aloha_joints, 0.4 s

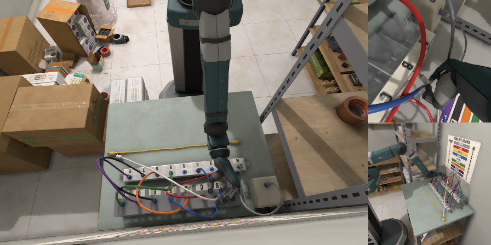R joints -8 68 80 -44 -79, 828 71 145, 82 -49 -30, 51 86 0, 0, tips 17 36 106, 19 54 108, 7 45 63. Torso joints 707. Base. Camera 884 -10 827, -44 -3 -90, -1 100 -3
[-0.132, 1.189, 1.392, -0.772, -1.383, 0.00, 0.017, 0.036, 0.106, 0.019, 0.054, 0.108, 0.007, 0.045, 0.063, 0.707, 0.000, 0.000, 0.000]

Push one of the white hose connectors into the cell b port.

[-0.136, 1.209, 1.384, -0.783, -1.384, 0.00, 0.018, 0.043, 0.103, 0.020, 0.047, 0.104, 0.007, 0.045, 0.063, 0.707, 0.000, 0.000, 0.000]
